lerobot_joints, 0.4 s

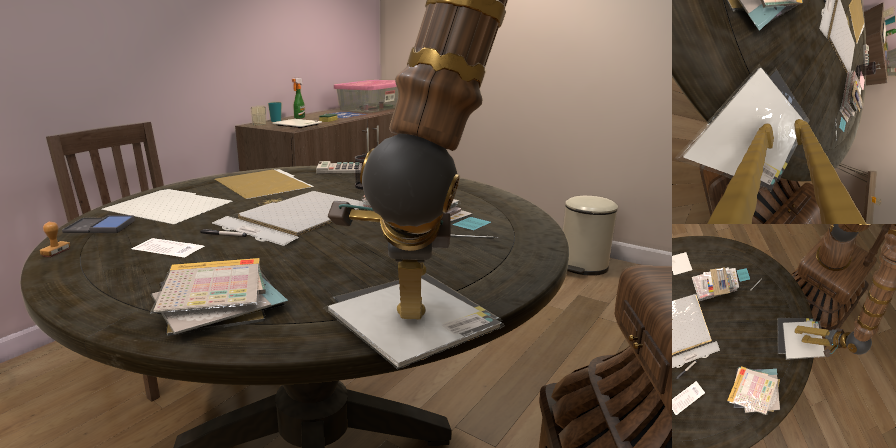R joints -35 33 127 -45 57 70, 571 151 766, 3 -70 -72, 3 -72 70, 45. Camera 527 894 1131, 20 -92 -33, -98 -20 -3
{"j1.pos": -34.5, "j2.pos": 33.3, "j3.pos": 126.7, "j4.pos": -44.7, "j5.pos": 56.9, "j6.pos": 69.7, "grip.pos": 32}

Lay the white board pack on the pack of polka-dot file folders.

{"j1.pos": -36.4, "j2.pos": 35.3, "j3.pos": 124.8, "j4.pos": -41.6, "j5.pos": 58.5, "j6.pos": 71.3, "grip.pos": 36}
